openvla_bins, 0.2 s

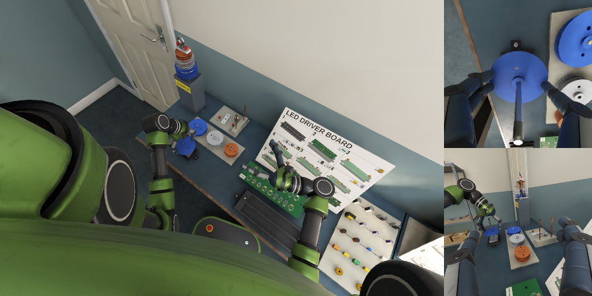R 140 26 693, -62 -69 36, 78 -55 29, 126, tips 0 -75 146, 12 74 147, -12 74 147. L -178 -19 868, -1 47 88, 77 -56 30, 78, tips 0 47 145, 12 -48 146, -12 -48 146. Camera 848, 0 -46 -89

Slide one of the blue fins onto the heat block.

128 128 128 128 128 128 255 128 128 128 128 128 128 128 128 128 128 129 131 128 128 128 127 128 128 128 128 128 128 128 128 128
